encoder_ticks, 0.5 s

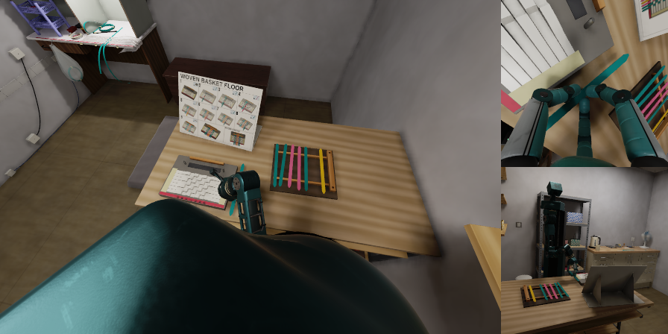R joints -54 1 119 30 -100 82, 283 326 61, 41 26 -88, 84 -48 24, 12, tips 0 -16 152, 10 6 151, -14 8 152. Torso joints 705. Base. Head 44 58. Camera 79 48 766, 38 37 -85, 70 -71 0
1436,2061,3401,2386,912,2983,12,0,-16,152,10,6,151,-14,8,152,705,0,0,2048,2554,2710

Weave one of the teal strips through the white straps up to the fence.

1140,2040,3422,2255,1018,3225,0,0,-14,151,10,6,151,-11,6,151,705,0,0,2048,2553,2710
